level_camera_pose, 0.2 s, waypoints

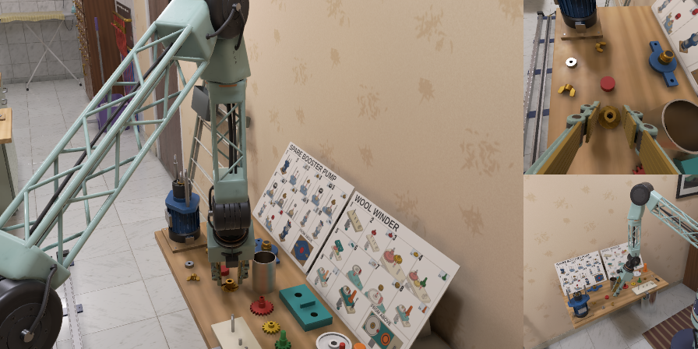R -89 873 1272, -6 87 49, 99 0 12, 46. Base. Camera 913, 0 40 92, 100 0 0
R478718568494587549599500512046 B500500500

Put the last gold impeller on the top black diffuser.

R478718568494587549599500512014
